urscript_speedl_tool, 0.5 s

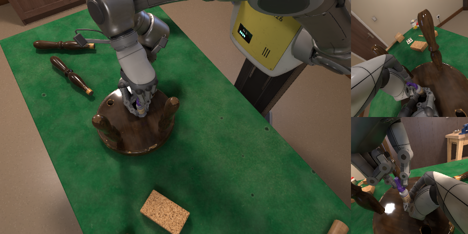R -78 596 339, 31 63 -71, -91 -1 -41, 3, tips 17 40 132, 18 69 135, 7 48 68, -11 46 60. L -77 528 333, 0 100 0, -59 0 81, 1, tips 17 -39 134, 17 -62 135, 7 -48 68, -11 -47 60. Camera 640, 3 88 47, 100 -4 0

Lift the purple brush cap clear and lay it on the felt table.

speedl(in_tool([0.000, 0.000, 0.000, 0.00, 0.00, 0.00]), a=5) # right
rq_move(255) # right
set_thumb([0.000, 0.000, 0.000]) # right
set_index([0.000, 0.000, 0.000]) # right
set_middle([0.000, 0.000, 0.000]) # right
set_ring([0.000, 0.000, 0.000]) # right
speedl(in_tool([-0.001, 0.000, -0.047, 0.00, 0.00, 0.00]), a=5) # left
rq_move(255) # left
set_thumb([0.000, 0.000, 0.000]) # left
set_index([0.000, 0.000, 0.000]) # left
set_middle([0.000, 0.000, 0.000]) # left
set_ring([0.000, 0.000, 0.000]) # left
